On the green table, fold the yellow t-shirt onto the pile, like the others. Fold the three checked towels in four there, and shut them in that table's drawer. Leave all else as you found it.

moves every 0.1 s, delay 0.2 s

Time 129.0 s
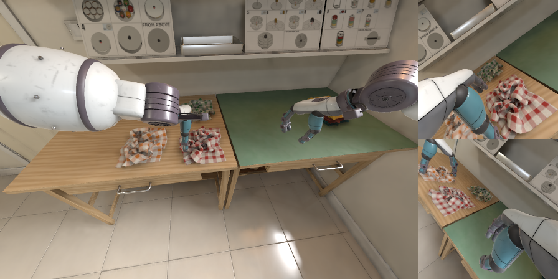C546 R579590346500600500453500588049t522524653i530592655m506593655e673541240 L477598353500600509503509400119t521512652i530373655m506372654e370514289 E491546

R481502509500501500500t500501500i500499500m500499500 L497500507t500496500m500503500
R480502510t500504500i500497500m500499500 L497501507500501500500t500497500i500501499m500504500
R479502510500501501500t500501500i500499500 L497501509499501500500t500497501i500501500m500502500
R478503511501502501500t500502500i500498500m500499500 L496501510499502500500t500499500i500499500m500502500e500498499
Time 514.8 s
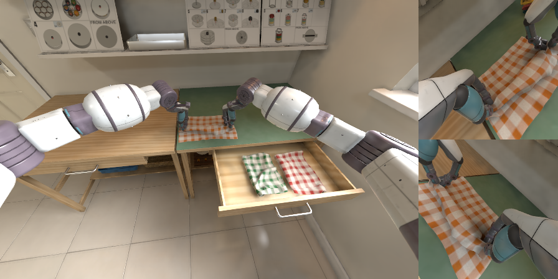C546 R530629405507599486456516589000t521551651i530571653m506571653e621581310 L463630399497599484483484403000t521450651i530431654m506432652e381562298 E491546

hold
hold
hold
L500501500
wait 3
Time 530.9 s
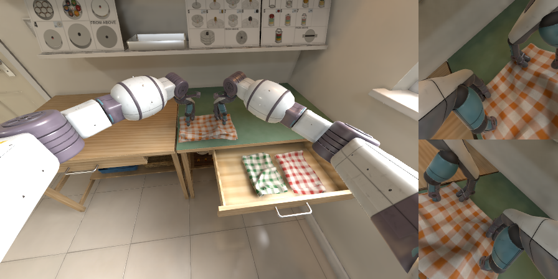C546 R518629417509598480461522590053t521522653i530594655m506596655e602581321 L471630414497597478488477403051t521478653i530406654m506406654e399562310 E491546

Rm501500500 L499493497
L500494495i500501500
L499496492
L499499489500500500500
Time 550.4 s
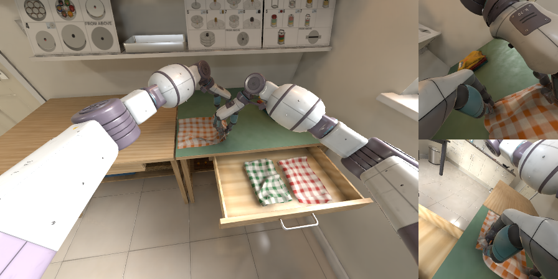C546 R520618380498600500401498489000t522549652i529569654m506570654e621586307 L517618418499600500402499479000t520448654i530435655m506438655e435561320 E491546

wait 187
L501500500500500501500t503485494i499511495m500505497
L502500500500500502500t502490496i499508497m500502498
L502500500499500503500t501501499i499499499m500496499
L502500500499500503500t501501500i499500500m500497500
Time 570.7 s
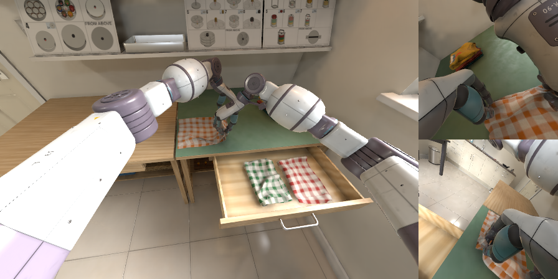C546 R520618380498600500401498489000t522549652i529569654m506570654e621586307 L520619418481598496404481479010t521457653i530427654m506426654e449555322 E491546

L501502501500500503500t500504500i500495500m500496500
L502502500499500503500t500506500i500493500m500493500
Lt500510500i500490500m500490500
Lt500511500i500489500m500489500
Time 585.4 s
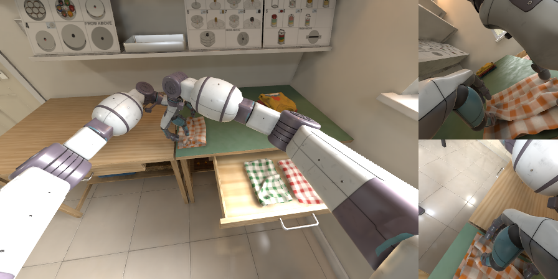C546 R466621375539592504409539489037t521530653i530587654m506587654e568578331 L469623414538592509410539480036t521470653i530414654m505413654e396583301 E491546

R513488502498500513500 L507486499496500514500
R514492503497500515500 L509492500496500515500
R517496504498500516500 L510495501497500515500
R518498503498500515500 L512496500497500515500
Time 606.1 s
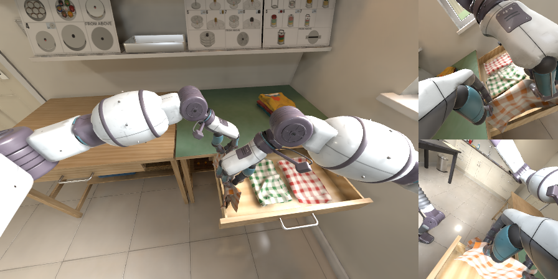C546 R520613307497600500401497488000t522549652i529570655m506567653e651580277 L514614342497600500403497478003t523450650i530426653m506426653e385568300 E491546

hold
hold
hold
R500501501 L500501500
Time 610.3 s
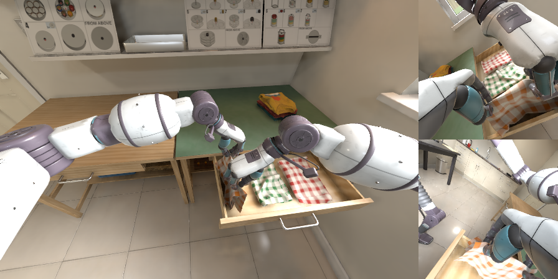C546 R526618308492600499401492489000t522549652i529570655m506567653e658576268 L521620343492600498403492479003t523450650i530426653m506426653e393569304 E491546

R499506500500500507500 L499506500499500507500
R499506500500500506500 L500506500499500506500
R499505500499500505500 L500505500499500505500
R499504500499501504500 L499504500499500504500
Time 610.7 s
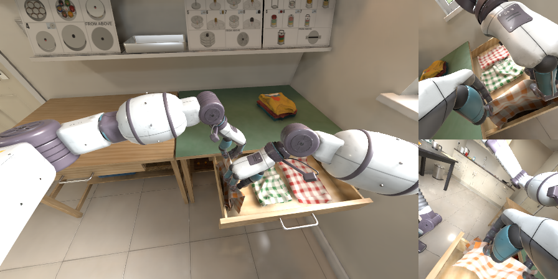C546 R525621308483599497402483489000t522549652i529570655m506567653e660575264 L520622343484599496404484479003t523450650i530426653m506426653e397567307 E491546

R500503499500501503500 L499502500499500503500
Lm500503499
R500500500
Lt500493498
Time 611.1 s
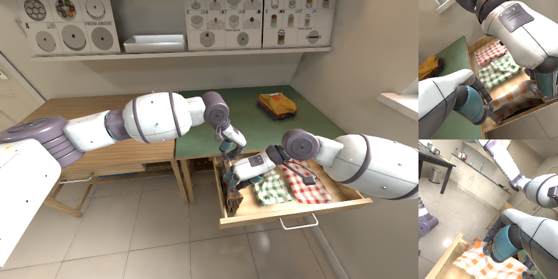C546 R525623308476597497403476490000t522549652i529570655m506567653e661575262 L519624342477597495405476479003t523450650i530426653m506426653e399566308 E491546

Li499507498
hold
hold
Lm501503500
hold
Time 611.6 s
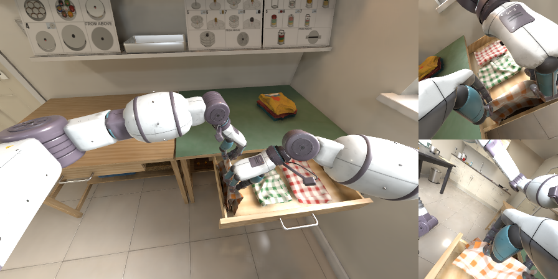C546 R525623308476597497404476490000t522549652i529570655m506567653e661575261 L519624342476597495405476479003t522450650i530426653m505426653e399566309 E491546

Li500508498
Lt501492498m500504499
hold
Lt501491497
Li500509497m500504498
R501500500 L501500500
R504502500500499501500 L504502501500500501500t501491497
R506504501499499502500 L506503501500500502500
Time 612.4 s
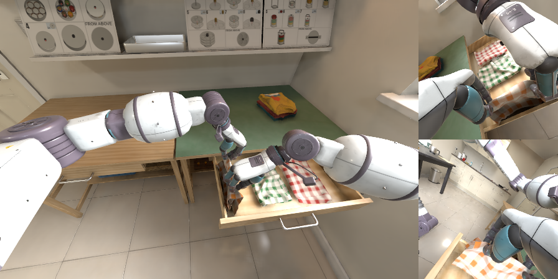C546 R525623308476597497404476490000t522549652i529570655m506567653e661575262 L519624342476597495405476479002t522450651i530427654m506427654e399566309 E491546

R508505501499500503500 L508504501500500503500
R508504501500500503500 L509504501500500503500
R508504501500499502500 L509505501500500502500
R509505501500499502500 L508505501500500502500
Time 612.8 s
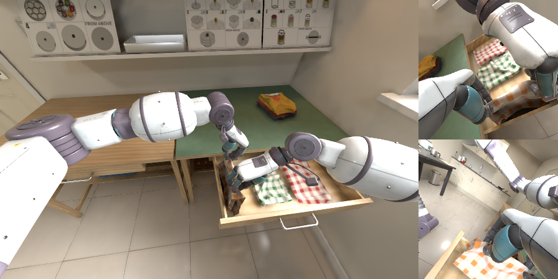C546 R527624308473596496404473490000t522549652i529570655m506567653e662573259 L521625343474596495406473479002t523450651i530427654m506428654e403566310 E491546

R509506502500500502500 L509505501499500502500e513497506
R510506502499500502500 L510505502499500502500
R511507501499500502500 L511506502500500502500
R511507501500500502500 L511507501500500502500
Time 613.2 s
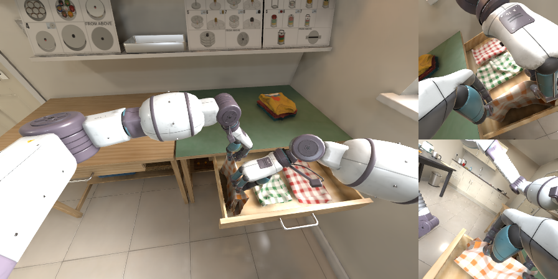C546 R531627309470595496405470489000t522549652i529570655m506567653e664570256 L526628344470595494407470479002t523450651i530427654m506428654e408565312 E491546

R511507501500500502500 L511507501500500502500
R511507502500500502500 L512508502500500502500
R512508502500500502500 L512508502500500502500
R512509502499500502500 L513508502500500502500
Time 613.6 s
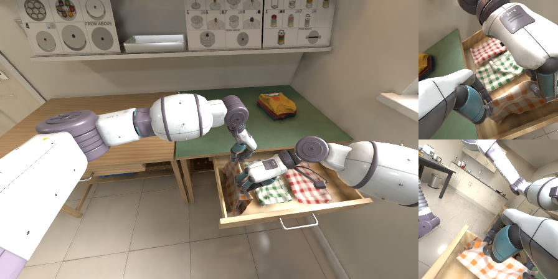C546 R535629310467594496406467489000t522549652i529570655m506567653e666568253 L530630344468594493408467480002t523450651i530427654m506428654e414566315 E491546

R512509501 L512509502
R512509501500500501500 L512510502500500501500
R512510502 L511510502m500504499
R512510502500500501500 L512510502500500501500
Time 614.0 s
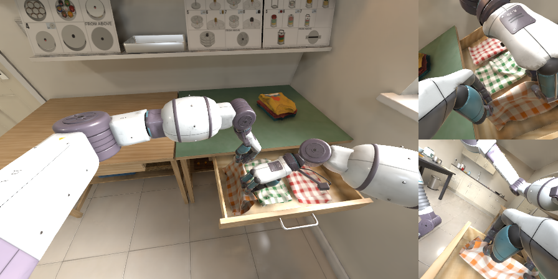C546 R541633310465593495407464489000t522549652i529570655m506567653e667565251 L536635345465593493409464480002t523450651i530427654m506428654e421567316 E491546

R511510501 L512510502
R511510502 L511510502e512502502
R510510502 L510510501
R509510501500500500500 L509509501
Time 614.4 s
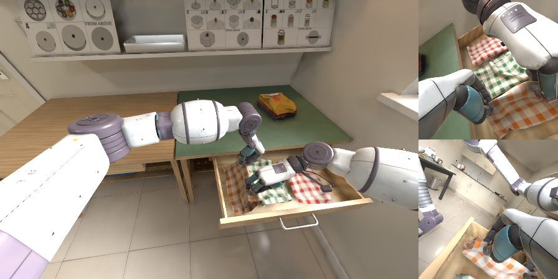C546 R546638311463593495408463489000t522549652i529570655m506567653e668564249 L541639346464593492409463480002t523450651i530427654m506428654e427570317 E491546

R509510501 L508510501
R508509501 L508509502
R508509501 L508509501
R507509501 L507509501
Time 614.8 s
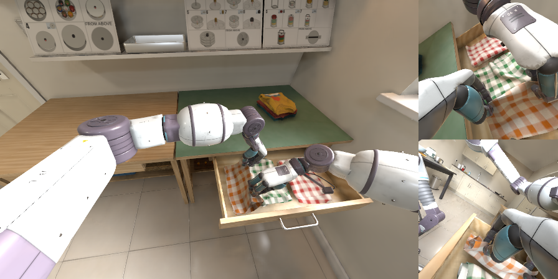C546 R550642312463593495408463489000t522549652i529570655m506567653e669563248 L545643346464593492409463480002t523450651i530427654m506428654e432571317 E491546

R506508501 L507508501
R506508501 L506507501
R506508501 L506508501
R505508500 L505508501
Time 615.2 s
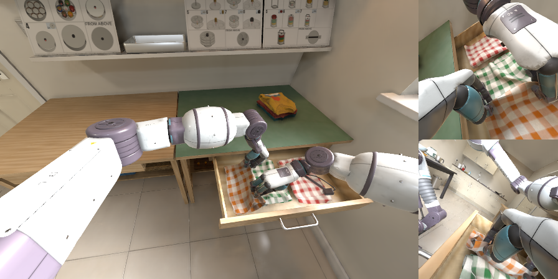C546 R553646312463593495408463489000t522549652i529570655m506567653e669564247 L548647347464593492409463480002t523450651i530427654m506428654e435573317 E491546

R505507500 L505507501
R504506501e500499502 L504506501
Le504499501
hold
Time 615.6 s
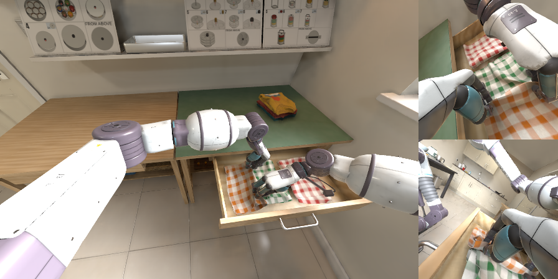C546 R555649313463593495408463489000t522549652i529570655m506567653e669564247 L550650347464593492409463480002t523450651i530427654m506428654e438575317 E491546

L500499500500500500500
hold
hold
R503502500 L502502500
R504504500500500501500 L504503500
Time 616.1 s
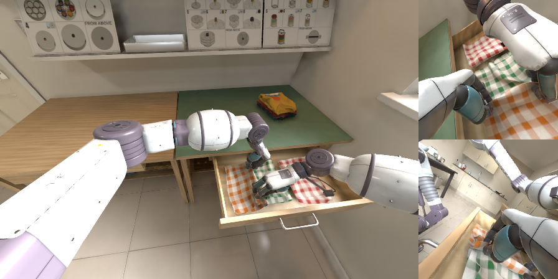C546 R555649313463593495408463489000t522549652i529570655m506567653e669564247 L550650347464593492409463480002t523450651i530427654m506428654e438575317 E491546

R505504500 L504504500499500501500
R504504500 L504503501
R503502500 L502502501
hold
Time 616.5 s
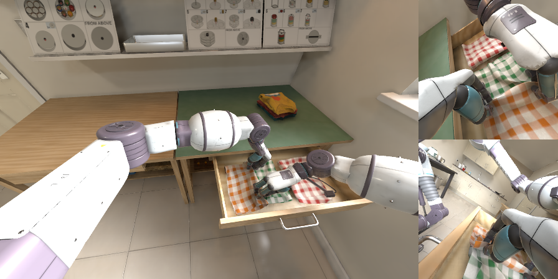C546 R557650313462593495408462489000t522549652i529570655m506567653e669563247 L552651347463593492410462480002t523450651i530427654m506428654e440576317 E491546

R500500500
hold
Rt501513496 L501500500
R502498501t501507497i500493497m500500499 L503498500t500496499i500505498m500501499
R505496501t500501500i500497499m500502500 L505495501500500499500t499503501i500501500m500499500
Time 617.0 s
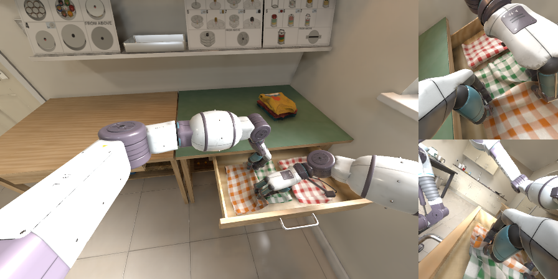C546 R558651313462593495408462489000t522549652i529570655m506567654e669563247 L552652347463592492410462480002t523450651i530427654m506428654e441576317 E491546

R507494501t499492501i501504500m500507501 L507493501t499512502i500495500m500494500
R507493501t499494501i500502500m500504501 L508493501t499509502i500498501m500497501
R507492501t499491501i500506500m500506501 L508492501t499511501i500494500m500495500
R508491502t500497500i500502500m500501500 L508491501t500503500i500498500m500499500e506492502
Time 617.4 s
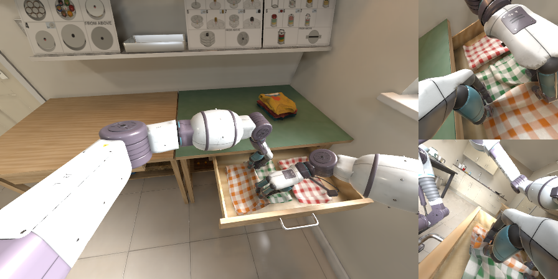C546 R559649313463593496408462489002t522548652i529570654m506570654e670561246 L554650347464593492409463480007t522454652i530426654m506426654e442576317 E491546

R508490502500500499500t500496500i500505500m500504500 L508489501t500505500i500496500m500496500
R508489501t501499500i500501500m500501500 L508488501501500499500t500501500i500499500m500499500
R507488500500500498500t500496500i500504500m500505500 L507488501501500498500t500504500i500496500m500495500
R506486501501500498500t500498500i500501500m500502500 L506486501500500497500t500501500i500498500m500498500
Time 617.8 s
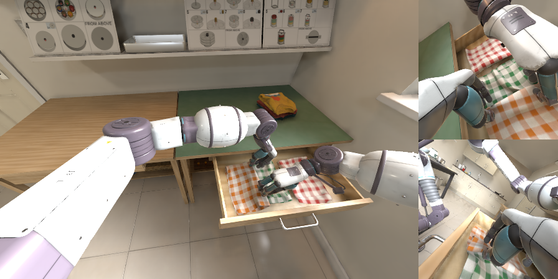C546 R563645314463593496408463490014t521541653i530575655m506575654e670557246 L557646348464593492409463480020t521463653i530422654m506422654e445573318 E491546

R504485501501500497500t500495500i500505500m500505500 L504485501500500497500t500504500i500495500m500495500
R502485501500500497500t500499500i500502500m500501500 L502485501501500497500t500502500i500498500m500499500
R500484500500500497500t500496500i500505500m500504500 L500484500501500497500t500505500i500495500m500496500
R500484500500500496500t500499500i500502500m500501500 L499484499501500497500t500502500i500499500m500499500
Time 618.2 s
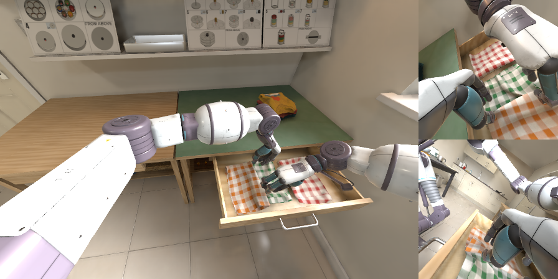C546 R566640314466594497407466489021t521537653i530578654m506579654e671550245 L560641348467594492408466480027t521465653i530418654m506418654e445572319 E491546

R500485500500500496500t500495500i500505500m500505500 L499484500501500496500t500505500i500496500m500495500e490494501
R500485499500500496500t500498500i500501500m500501500 L500485500501500495500t501501500i500499500m500498500e490495501
R500485500501500496500t500495500i500504500m500504500 L500485500500500496500t501505500i500496500m500495500
R499486500501500495500t500498500i500501500m500501500 L499486499500500496500t500502500i500499500m500499500
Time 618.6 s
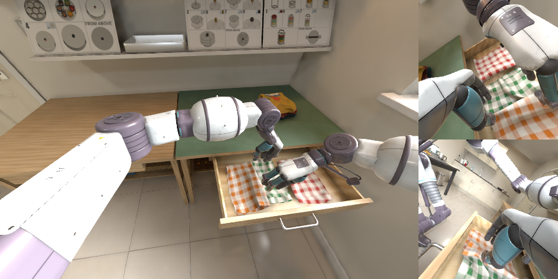C546 R566633314471596497405471489027t521534653i530582654m506582654e672545245 L560634348472596494406471479034t521469653i530415654m506415654e442569319 E491546

R499487500501500495500t501495500i500504500m500505500 L499487499501500495500t500504500i500496500m500496500
R500487499500500496500t501499500i500501500m500501500 L499488499501500495500t500501500i500498500m500499500
R500488499500500496500t500496500i500504500m500504500 L499488499501500496500t500503500i500497500m500497500
R500489500501500496500t500499500i500502500m500501500 L499489500501500496500t500502500m500499500
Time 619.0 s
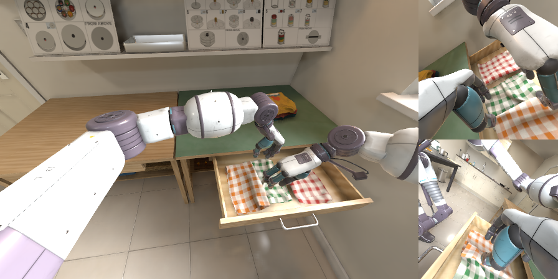C546 R566627314478598498403478489035t521530653i530585655m506585654e672540244 L560627348479598495405478479041t521473653i530412654m506411654e437569319 E491546

R499490500501500496500t500495500i500505500m500505500 L500490500501500496500m500498500
R499491500500500496500 L500491500500500497500
R499494500 L500494499500500498500
R500498500
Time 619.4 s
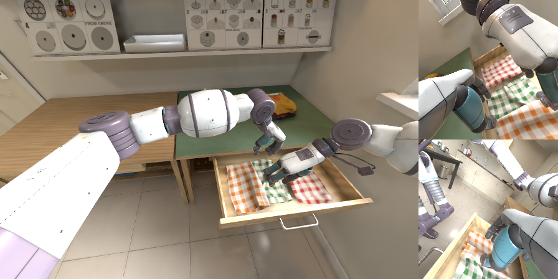C546 R566622314484599499402484489041t521527653i530589655m506589655e672538244 L561622348485599497403485479046t521475653i530409654m505409654e434569318 E491546

hold
hold
R500501503503502499500 L497498500500499499500t500501500i500499500
R501502506505505498500i500499500 L494495500500499498500m500499500
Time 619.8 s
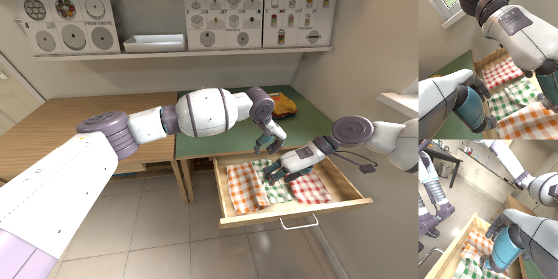C546 R566620314486599498402486489047t521524653i530592655m506592655e672538244 L561621348487599497403486479047t521475653i530409654m505408655e433569318 E491546

R501502507506507498500 L491493501501499498500i500499500
R502502506507507499500 L491493500501498498500t500502500i500499500e487497498
R502503505508507500500 L490493500500498497500i500499500e485497498
R502503505508507500500t500501500m500499500 L489493500500498497500i500498500m500499500
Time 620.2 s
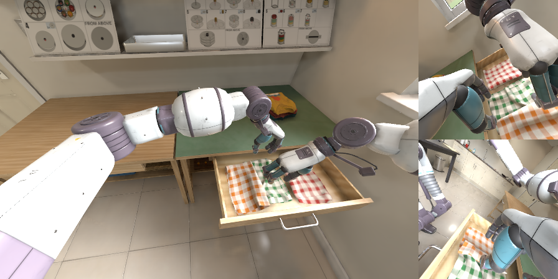C546 R567621316488599505401489495047t521524653i530591655m506592655e672534243 L558619348489599498403489478048t521476653i530408654m505407655e430569317 E491546

R501504505507507500500t500503500i500498500 L487493500501497497500
R501503504508508500500t500501500i500499500 L485492501501496497500t500502500m500498500
R502504503508508501500t500503500i500498500m500499500 L483492500501496496500i500499500
R503504503508508501500t500500501i500501500 L481492500501495496500i500499500
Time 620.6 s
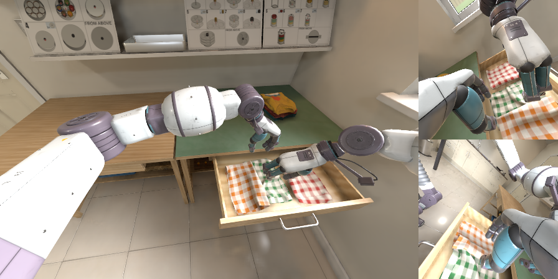C546 R567622319490598517401489504046t521525653i530591655m506591654e672525241 L554616348493600498404493474051t521477653i530406654m505406655e422568316 E491546

R504505502508508502500i500501500 L479493500501494496500i500499500m500499500
R504504501509508503500t500499500i500500501 L477492500501494495500t501502500i500498500m500499500
R504504501509508503500t500500499i500499500m500499500 L473492500502493495500m500498500
R504504500508508503500t500501500 L471493500502491496500t500501500i500499500m500499500e467501485
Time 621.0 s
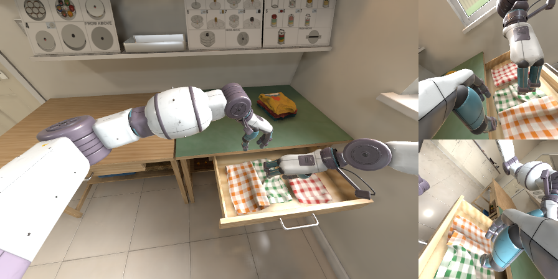C546 R569624321492595529402487515044t521526654i530590655m506590654e671517239 L546612348499600500406499466054t521479653i530405654m505405655e412570313 E491546

R504504498507508504500t500501500 L468493500502490495500t500502500i500498500m500498500e465501482
R505504497507508505500m500499500 L465493500502489495500t500501500i500499500m500499500
R507504495508508506500 L462494499503488495500t500503500i500497500m500498500
R509504493508508506500t500501500i500499500 L462493499503487495500t500501500i500499500m500499500
